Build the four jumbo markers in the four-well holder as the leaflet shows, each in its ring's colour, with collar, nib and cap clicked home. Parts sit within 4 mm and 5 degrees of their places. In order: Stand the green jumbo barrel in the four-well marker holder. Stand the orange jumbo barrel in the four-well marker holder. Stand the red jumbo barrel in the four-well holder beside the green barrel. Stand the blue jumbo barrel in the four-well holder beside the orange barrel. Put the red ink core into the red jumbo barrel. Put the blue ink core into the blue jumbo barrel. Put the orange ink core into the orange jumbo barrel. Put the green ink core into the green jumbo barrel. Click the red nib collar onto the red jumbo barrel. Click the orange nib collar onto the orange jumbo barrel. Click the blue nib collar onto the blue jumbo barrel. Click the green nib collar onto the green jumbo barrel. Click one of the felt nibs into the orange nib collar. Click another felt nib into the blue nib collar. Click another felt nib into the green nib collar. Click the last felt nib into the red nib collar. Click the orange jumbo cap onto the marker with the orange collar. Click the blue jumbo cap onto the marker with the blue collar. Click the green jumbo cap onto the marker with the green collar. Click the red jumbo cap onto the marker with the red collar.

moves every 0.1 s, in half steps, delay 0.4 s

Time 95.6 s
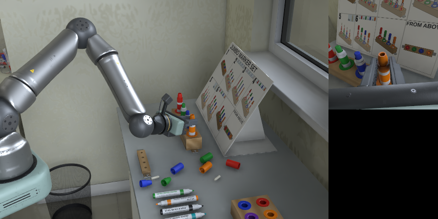C527 R528665555571529564567500426021e437589566

hold
R500500500500500500514
hold
hold
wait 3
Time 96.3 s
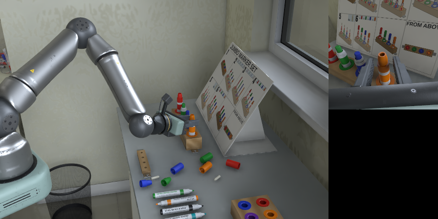C527 R528665555571529564567500426035e437589566

R495494493496500505500
R487484484494500511500
R477476474487500523500
R472472465480500535500
R466472453475500544500
R463478444472500547500e467438471
R458484433470502547500e472456477
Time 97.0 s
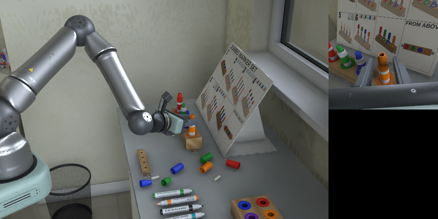C527 R526663553570533563567501426035e435586565

R453492424466502549500e483470483
R448502412462504554500e499492494
R439516403459506557500e517518508
R436532398457508560500e535544518
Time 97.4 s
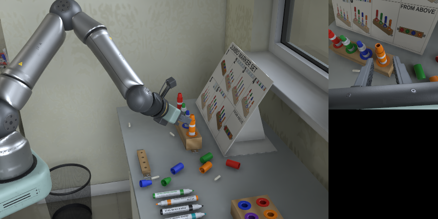C527 R519657543555563555565508425035e428571559

R436544398454508561500e550568524
R442558410452508559500e557590531
R450568422453508555500e560606530
R459574439458506546500
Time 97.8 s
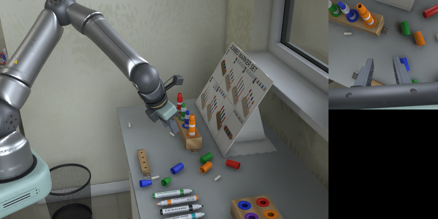C527 R507658524525592531559511420035e427568557

R468570457467504535500
R480550474481502521500
R490530487
R497514497
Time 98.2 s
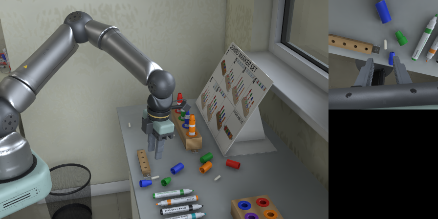C527 R495667506488599501550507414035e438586563

hold
hold
hold
R496510499
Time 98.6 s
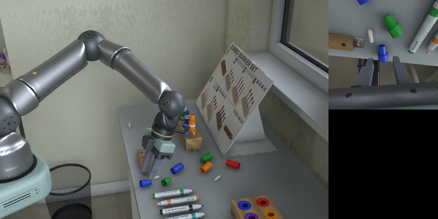C527 R489680497466592482547500412035e444600565

R493522497500502500500
R491526495
R491524495e503516503
R493520497e502516504
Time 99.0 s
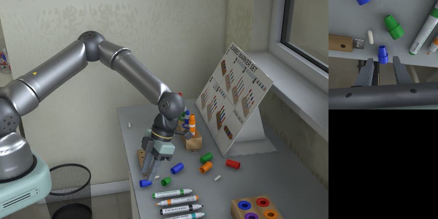C527 R489681497467593482547500412035e444600565

R495514496
R497508497
hold
R500502500
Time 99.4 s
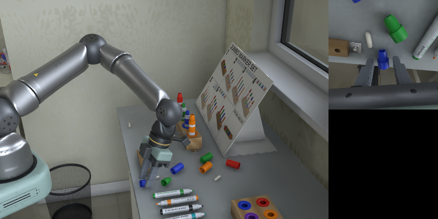C527 R487687496466593482546500411035e445602566

R500502500500500500465
hold
hold
hold
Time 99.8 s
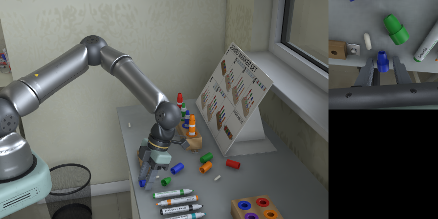C527 R487688496466593482546500411035e445604566

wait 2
R500492503
R502484504503500497500
R509472517508500483500
R518460535516500467500
